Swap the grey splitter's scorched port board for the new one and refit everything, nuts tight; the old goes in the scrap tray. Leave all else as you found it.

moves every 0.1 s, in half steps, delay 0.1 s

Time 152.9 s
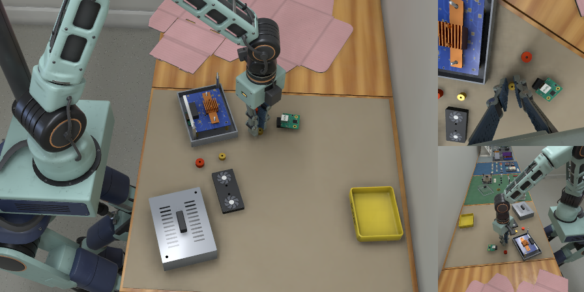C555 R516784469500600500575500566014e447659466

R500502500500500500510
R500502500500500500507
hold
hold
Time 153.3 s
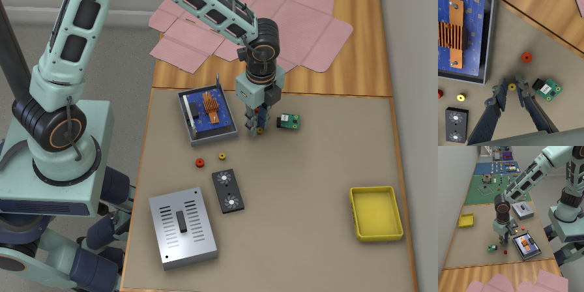C555 R515784469500600500575500566021e447659466

hold
hold
R500476500
R497452502500502500515
R479440508500510500500
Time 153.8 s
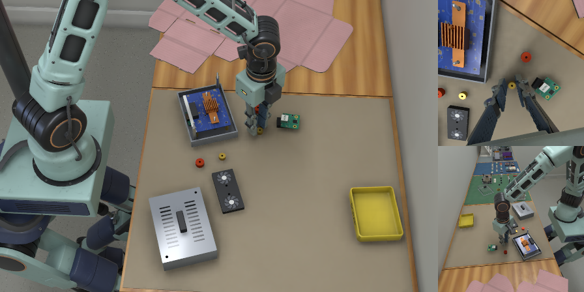C555 R515779469500600500575500566023e444657464

R456444515500520500500
R437452522500530500500
R425460526501534502500
R418472530501538502500
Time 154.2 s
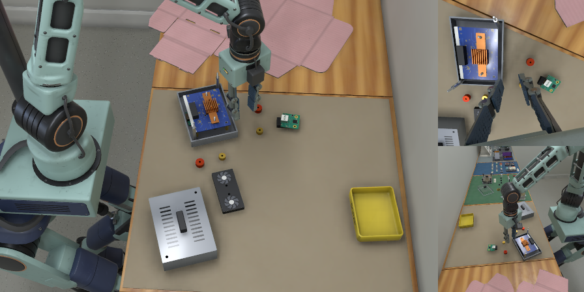C555 R503768474501600500587499550036e430651457

R420484529501538502500
R435494523500530503500
R455498516500522503500
R477500509
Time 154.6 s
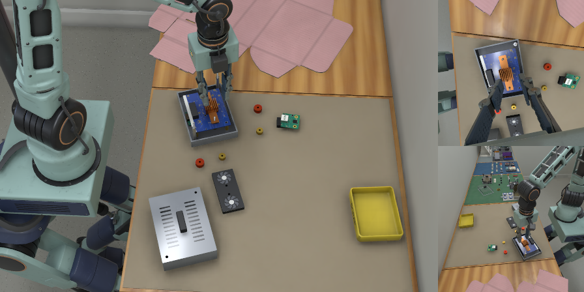C555 R489766479500600500596500529036e421648449

hold
R500502500500500500500
hold
R500500500
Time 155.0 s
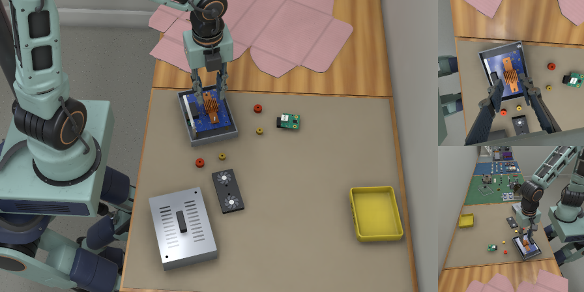C555 R488766479500600500596500528036e421648448

R500502500
R500520500500502500500
R500538500
R500538500e512506533
R500526500e509506526
